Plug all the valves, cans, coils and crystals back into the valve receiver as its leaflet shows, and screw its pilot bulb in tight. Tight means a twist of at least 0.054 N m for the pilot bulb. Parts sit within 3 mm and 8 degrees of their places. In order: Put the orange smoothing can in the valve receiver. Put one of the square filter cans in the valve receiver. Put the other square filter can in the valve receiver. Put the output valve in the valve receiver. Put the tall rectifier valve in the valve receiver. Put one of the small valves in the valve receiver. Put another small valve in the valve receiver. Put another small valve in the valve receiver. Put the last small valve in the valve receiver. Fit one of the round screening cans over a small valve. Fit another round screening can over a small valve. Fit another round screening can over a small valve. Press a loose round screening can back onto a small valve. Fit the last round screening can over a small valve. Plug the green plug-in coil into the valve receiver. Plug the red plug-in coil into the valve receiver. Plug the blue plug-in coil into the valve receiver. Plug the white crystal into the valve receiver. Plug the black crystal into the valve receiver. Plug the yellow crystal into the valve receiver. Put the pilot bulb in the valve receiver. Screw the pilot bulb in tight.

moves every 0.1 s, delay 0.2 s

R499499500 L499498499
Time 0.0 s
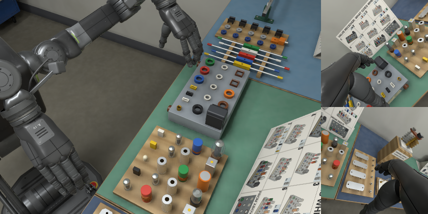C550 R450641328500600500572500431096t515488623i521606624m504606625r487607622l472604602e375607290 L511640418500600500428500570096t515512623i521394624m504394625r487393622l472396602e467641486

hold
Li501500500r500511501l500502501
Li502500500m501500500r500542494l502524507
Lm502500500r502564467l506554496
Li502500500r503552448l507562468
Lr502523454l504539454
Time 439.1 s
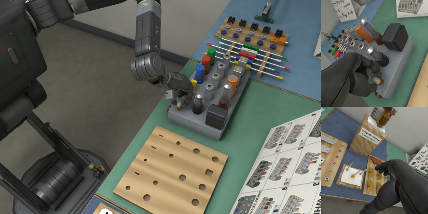C550 R419641276500600500572500431096t515488623i521606624m504606625r487607622l472604602e326616281 L515685407500600501411500454000t502465624i528443625m507456572r490459564l478459558e487612471

Lt512505500i489495500
Lt509500500i493500500
Lt505493499i498507499
Lt502487497i501513497
Lt501486497i502514497
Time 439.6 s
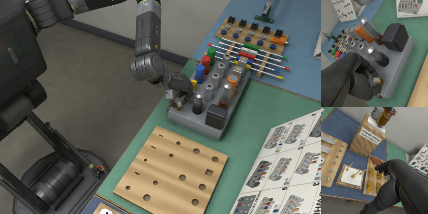C550 R419641276500600500572500431096t515488623i521606624m504606625r487607622l472604602e326616281 L515685407500600500411500454006t516469624i516440625m507456572r490459564l478459558e487612471

Lt498489497
Lt497489497i502512496
Lt497488497i502512496
L499500501i503512495
Lt498486497i504512496
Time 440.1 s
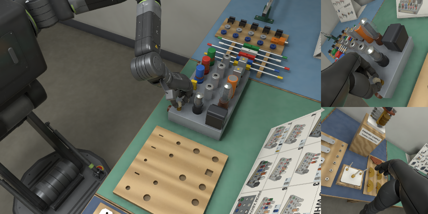C550 R419641276500600500572500431096t515488623i521606624m504606625r487607622l472604602e326616281 L515685407500600500411500455003t514467624i516443626m507456572r490459564l478459558e487612471

Lt498486497
Lt499485497i502513496
hold
Li499513496
Lt495499499i504500500
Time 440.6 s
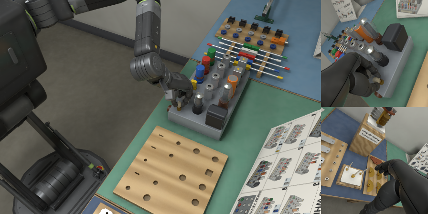C550 R419641275500600500572500431096t515488623i521606624m504606625r487607622l472604602e326616281 L515685406500600500411500455000t509464625i523445626m507456572r490459564l478459558e487612470

Lt494501500i505497500
Lt496503500i504496500
Lt502505500i499494500
Lt508507500i492493500
Lt512506500i488494500
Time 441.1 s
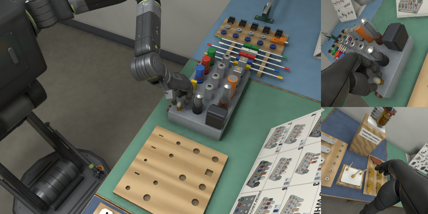C550 R419641276500600500572500431096t515488623i521606624m504606625r487607622l472604602e326616281 L515685407500600500411500454002t503466624i527443626m507456572r490459564l478459558e487612471

Lt510502500i491498500
Lt506496499i496505499
Lt503489498i500511498
Lt501486497i501514497
Lt498488497i502513497
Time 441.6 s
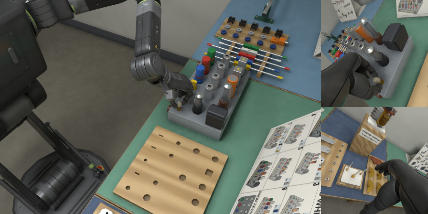C550 R419641276500600500572500431096t515488623i521606624m504606625r487607622l472604602e326616281 L515685407500600500411500454004t516468624i516441625m507456572r490459564l478459558e487612471

Li502512496
Li503512496
Lt498488496
Lt498487496i504513495
Lt498486497
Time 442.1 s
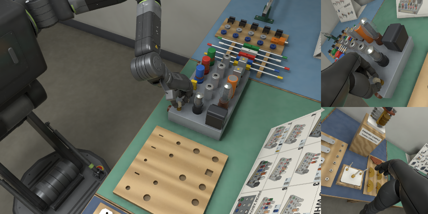C550 R419641276500600500572500431096t515488623i521606624m504606625r487607622l472604602e326616281 L515685407500600500411500454003t514467624i517442626m507456572r490459564l478459558e487612471

Lt499486497i502513496
Lt501486497i501513496
Lt502486497
Lt497498500i503501500
Lt495501500i504497500
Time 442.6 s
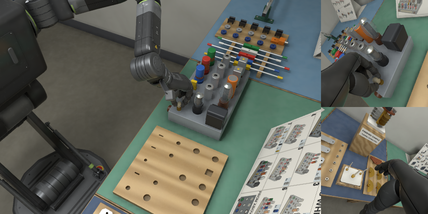C550 R419641275500600500572500431096t515488623i521606624m504606625r487607622l472604602e326616281 L515685407500600501411500455000t507464624i524447625m507456572r490459564l478459558e487612470

Lt496502500i504496500
Lt500504500i501495500
Lt506506500i495494500
Lt511506500i489494500
Lt511505500i489496500
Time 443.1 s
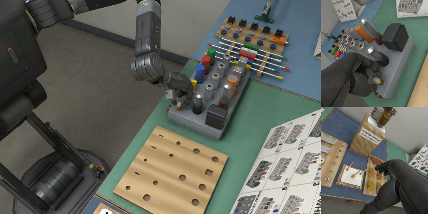C550 R419641276500600500572500431096t515488623i521606624m504606625r487607622l472604602e326616281 L515685407500600500411500454004t505467624i526442625m507456572r490459564l478459558e487612471

Lt508499499i494501499
Lt504492498i499508498
Lt501486497i501514497
Lt498488497i502513497
Lt498489497
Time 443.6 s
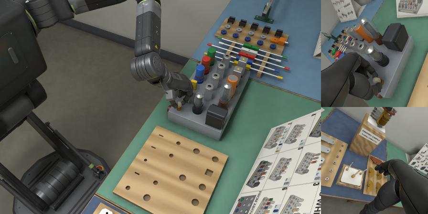C550 R419641276500600500572500431096t515488623i521606624m504606625r487607622l472604602e326616281 L515685407500600500411500455003t516467623i516442625m507456572r490459564l478459558e487612471

Lt498489497
Lt498488497i502512496
Lt498487497i503512496
Lt498486497
Li503513496
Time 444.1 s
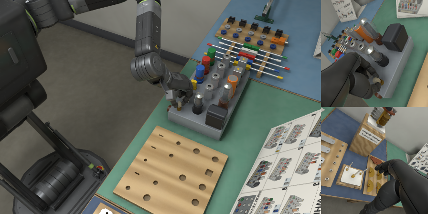C550 R419641275500600500572500431096t515488623i521606624m504606625r487607622l472604602e326616281 L515685407500600500411500455002t512466624i518443625m507456572r490459564l478459558e487612470

Lt500486497
Li501513496
Lt497497500i503501500
Lt496500500i504499500
Lt495501500i504496500
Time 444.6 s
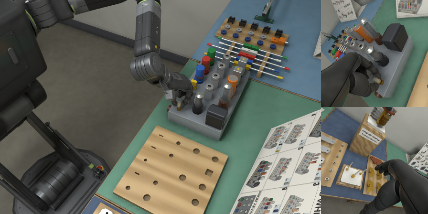C550 R419641275500600500572500431096t515488623i521606624m504606625r487607622l472604602e326616281 L515685407500600500411500455000t507464624i525447625m507456572r490459564l478459558e487612470

Lt498502499i502496500
L500500501t503505499i497494500
Lt509507500i491493500
Lt512506500i488495500
Lt510502500i492499500
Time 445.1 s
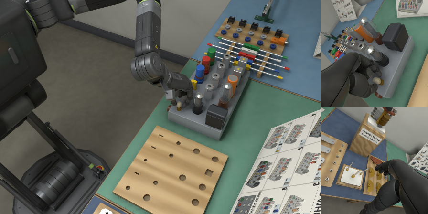C550 R419641276500600500572500431096t515488623i521606624m504606625r487607622l472604602e326616281 L515685407500600500411500454005t507468624i524440625m507456572r490459564l478459558e487612471

Lt505495499i496506499
Lt502488498i501512498
Lt501486497i502514497
Lt498488498
Lt498489497i502512496
